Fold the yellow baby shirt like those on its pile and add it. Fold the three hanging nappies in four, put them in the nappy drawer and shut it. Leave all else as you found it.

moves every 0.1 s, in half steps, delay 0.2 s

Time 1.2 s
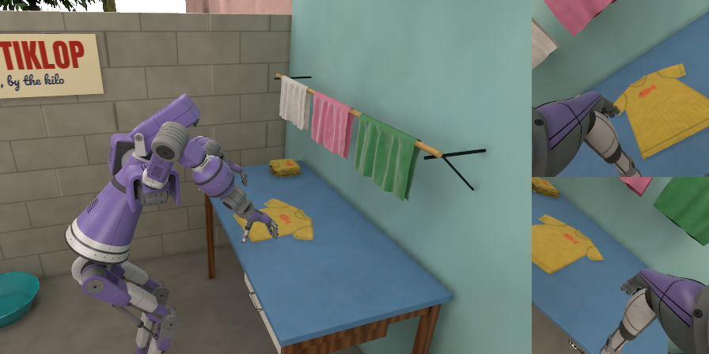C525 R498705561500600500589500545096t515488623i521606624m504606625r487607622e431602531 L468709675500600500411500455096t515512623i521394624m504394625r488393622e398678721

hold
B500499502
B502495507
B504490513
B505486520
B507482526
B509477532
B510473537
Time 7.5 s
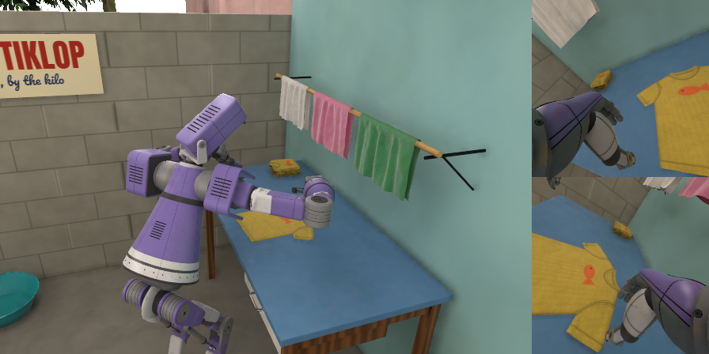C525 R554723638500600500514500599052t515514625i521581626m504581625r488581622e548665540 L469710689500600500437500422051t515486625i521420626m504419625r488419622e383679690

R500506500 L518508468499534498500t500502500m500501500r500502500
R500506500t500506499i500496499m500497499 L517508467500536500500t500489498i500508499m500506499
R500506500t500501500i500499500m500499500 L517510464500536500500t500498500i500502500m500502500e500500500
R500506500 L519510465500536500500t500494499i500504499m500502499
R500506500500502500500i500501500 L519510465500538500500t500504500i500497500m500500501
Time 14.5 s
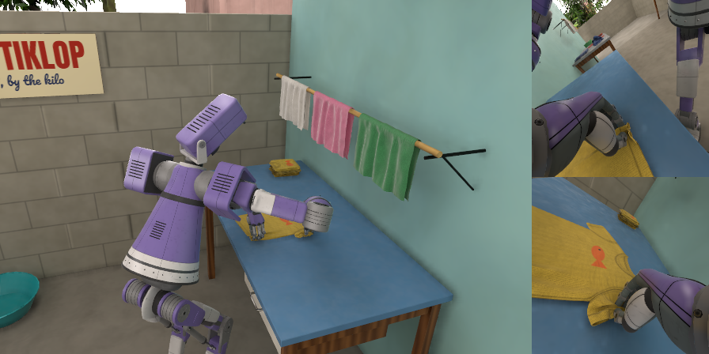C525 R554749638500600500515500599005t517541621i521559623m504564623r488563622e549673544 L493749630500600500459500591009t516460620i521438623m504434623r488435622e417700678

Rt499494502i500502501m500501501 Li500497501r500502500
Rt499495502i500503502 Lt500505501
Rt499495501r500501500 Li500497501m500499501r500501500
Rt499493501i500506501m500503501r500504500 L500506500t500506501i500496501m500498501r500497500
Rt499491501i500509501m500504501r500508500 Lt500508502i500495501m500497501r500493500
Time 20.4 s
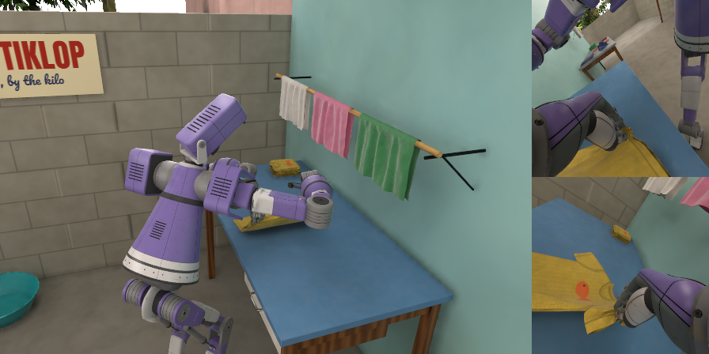C525 R550717645501600503514497599000t514546621i520556625m504556624r488551622e549668544 L493726630501600498458502591000t516455622i521442625m504445624r488447622e418689682

R500448497507500499500 L505456491493496498500
R500448497506500498500 L504456489495496496500
R502450496504500499500 L504458489495496496500
R502450496506500501500r500499500 L506456488495496496500
R501452494506500501500 L506458488494496499500
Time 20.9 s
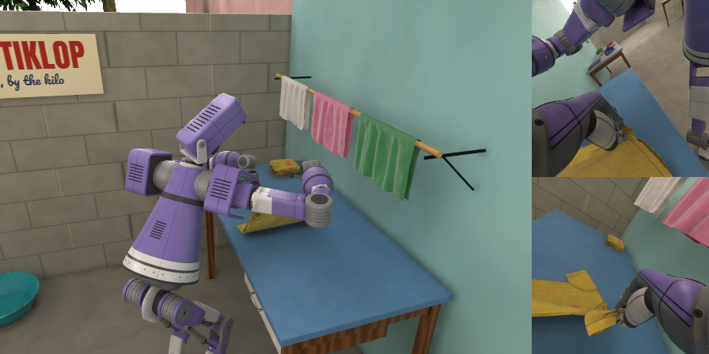C525 R551702644502600508514492599000t513546622i517556625m503556625r488551622e548664542 L494714627504600493455508589000t516455622i521442625m504445624r488447622e419686683

R501452494506500498500 L506458488496496498500
R502454493506500498500 L506460488496496498500
R502454493506500501500 L506460485495498496500
R503454490 L508460484495498496500e513476500
R505454486504500499500 L508458481496496498500
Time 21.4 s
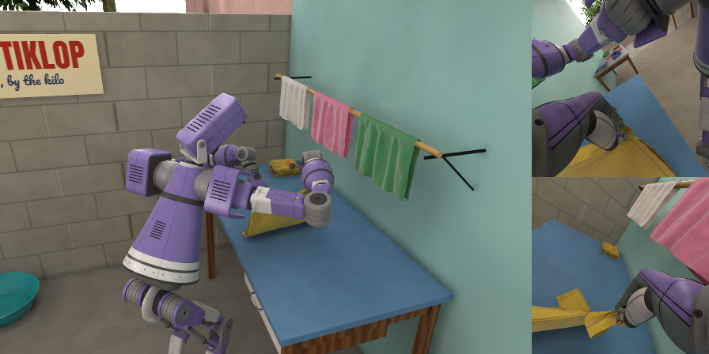C525 R551690643503599513514487598000t513546622i517556625m503556625r488550622e548663540 L495704624506599489452513587000t516455622i521442625m504445624r488447622e421683683

R508454481504500499500 L508456478496496498500
R509450475504500499500 L510452474495496496500
R509450475506500501500 L512454470495496496500
R509450473507500499500 L512452470495494496500
R512452470 L512454470496494498500
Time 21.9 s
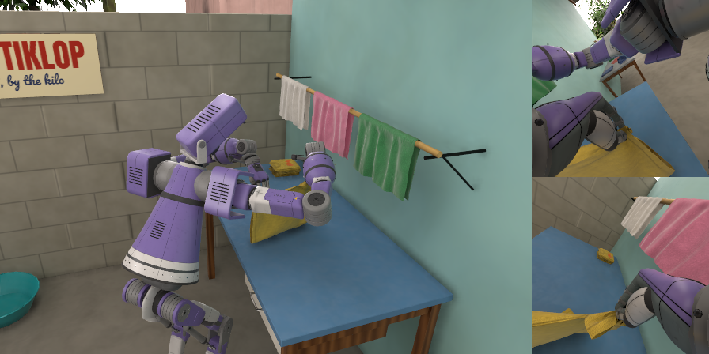C525 R553678638503599517514483598000t513546622i517556625m503556625r488550622e546660537 L498692618509598485450517585000t516455622i521442625m504445624r488447622e425677682

R511456471504500499500 L511456471496496498500
R511456471504500499500 L512456470495496496500
R511462471504500499500e494498489 L511462471495496496500
R510464474504500499500 L509466473496496498500e511464494
R508470478 L508472478i499518493e506456498
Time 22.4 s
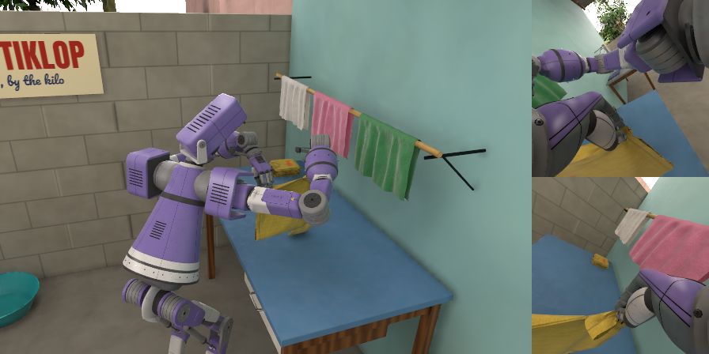C525 R556664630504597522514478596000t513546622i517556625m503556625r488550622e543658531 L502678609512597481446523581000t516455622i521442625m504445624r488447622e432669679

R507476482503500500500 L507476482498498497500e502454499
R505484486 L505482486e496462501
R504486492 L504486492499498498500e497472500
R502494496 Le496484501
hold
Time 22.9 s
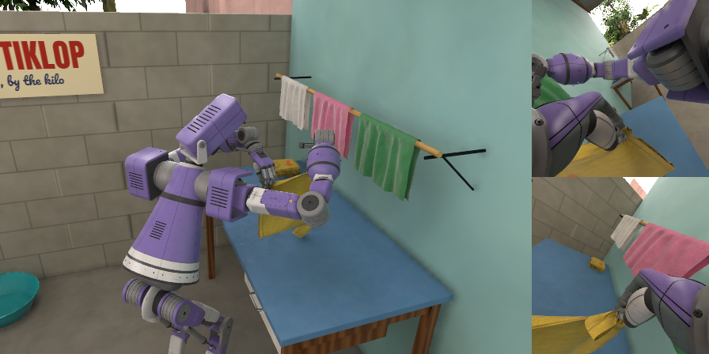C525 R557657625504597525513475596000t513546622i517556625m503556625r488550622e542657529 L503672604514597479445525580000t515455622i520442625m504445624r488447622e433659679

hold
hold
hold
hold
hold
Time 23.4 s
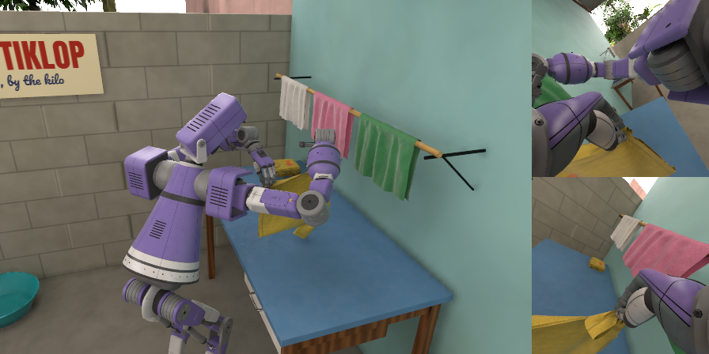C525 R558657625504597525514475596000t513546622i517556625m503556625r488550622e542657529 L504672604514597479445525579000t515455622i520442625m504445624r488447622e432657679

hold
hold
hold
hold
hold
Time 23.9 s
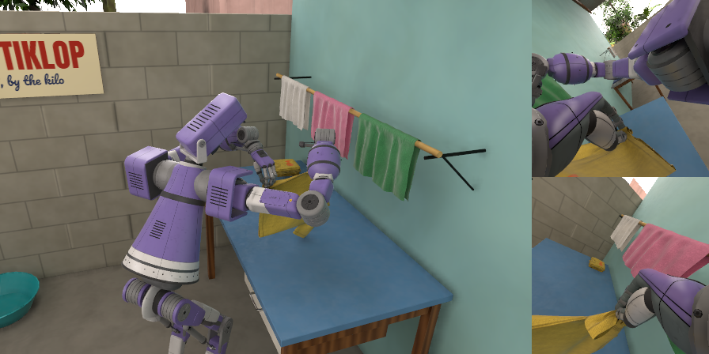C525 R558657625504597525514475596000t513546622i517556625m503556625r488550622e542657529 L504671604515597479445525579000t515455622i520442625m504445624r488447622e432657679

hold
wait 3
R498502504 L498502504
R496504511 L494504512
R492508522 L490508520
R486512531 L488510530501502502500
